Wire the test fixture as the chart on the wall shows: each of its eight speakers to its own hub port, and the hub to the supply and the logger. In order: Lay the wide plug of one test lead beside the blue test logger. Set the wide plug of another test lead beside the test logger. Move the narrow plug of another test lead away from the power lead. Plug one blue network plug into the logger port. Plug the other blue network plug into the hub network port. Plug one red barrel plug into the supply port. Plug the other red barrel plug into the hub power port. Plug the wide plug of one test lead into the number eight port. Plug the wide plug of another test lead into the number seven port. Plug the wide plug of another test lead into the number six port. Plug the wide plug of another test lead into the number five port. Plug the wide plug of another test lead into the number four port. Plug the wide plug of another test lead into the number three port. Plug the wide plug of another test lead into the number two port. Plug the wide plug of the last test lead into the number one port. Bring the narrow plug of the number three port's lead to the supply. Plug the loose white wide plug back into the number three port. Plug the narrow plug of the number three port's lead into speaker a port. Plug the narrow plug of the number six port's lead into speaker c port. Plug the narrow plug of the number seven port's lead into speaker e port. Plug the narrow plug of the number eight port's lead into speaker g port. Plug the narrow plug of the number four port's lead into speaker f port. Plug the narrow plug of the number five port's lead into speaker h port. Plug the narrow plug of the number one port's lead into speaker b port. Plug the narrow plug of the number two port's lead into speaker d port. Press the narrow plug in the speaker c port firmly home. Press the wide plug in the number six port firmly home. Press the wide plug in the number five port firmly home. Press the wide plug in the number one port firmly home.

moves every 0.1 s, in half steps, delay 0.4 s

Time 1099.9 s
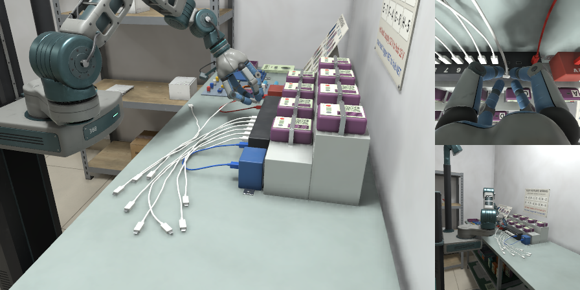C526 R528594532557581486572458555031t500478657i519500656m500528664r473500664e448507500

Rm500514501r486500501
hold
hold
R490500502
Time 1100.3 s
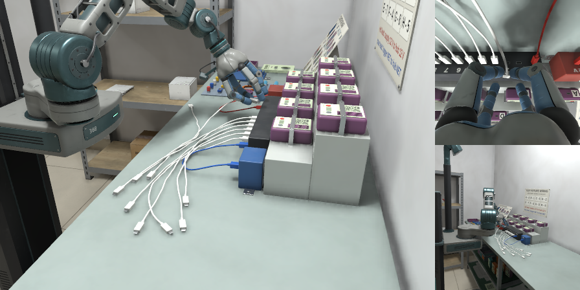C526 R528594532557581486572458555048t500478657i519500656m500545667r456500667e448507500

R479504505
R469512509499502497500
R464524509497504492500
R466538510497504489500
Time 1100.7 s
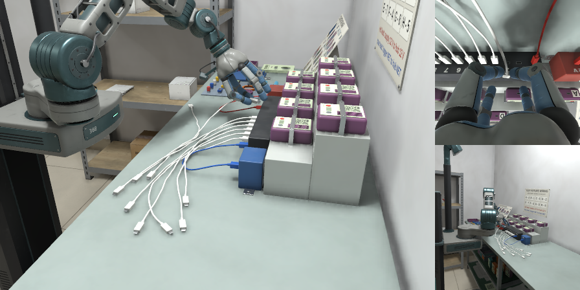C526 R528594532557581486572458555057t500478657i519500656m500554668r447500667e448507500

R471544508496506487500
R479538505496506487500
R487526503
R495512502499502497500
